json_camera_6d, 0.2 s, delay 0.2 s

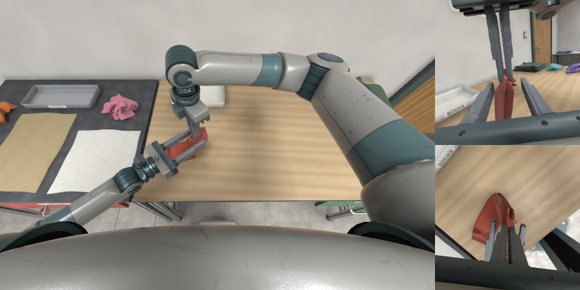R -79 -42 617, 0 50 86, 63 67 -39, 5. L -78 -27 641, 78 -54 32, 63 65 -42, 59. Base. Head 0 60. Camera 1509, 0 -50 -87
{"right": {"position": [-0.079, -0.042, 0.617], "rotation": [0.780, -0.542, 0.313, 0.625, 0.674, -0.392], "gripper": 0.005}, "left": {"position": [-0.078, -0.027, 0.641], "rotation": [-0.018, -0.525, -0.851, 0.630, 0.655, -0.418], "gripper": 0.059}, "base": [0.000, 0.000, 0.000], "head": [0.001, 1.045]}

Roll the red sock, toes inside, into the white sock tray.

{"right": {"position": [-0.082, -0.038, 0.614], "rotation": [0.780, -0.541, 0.314, 0.626, 0.674, -0.393], "gripper": 0.000}, "left": {"position": [-0.078, -0.027, 0.641], "rotation": [-0.018, -0.525, -0.851, 0.630, 0.655, -0.417], "gripper": 0.059}, "base": [0.000, 0.000, 0.000], "head": [0.001, 1.045]}
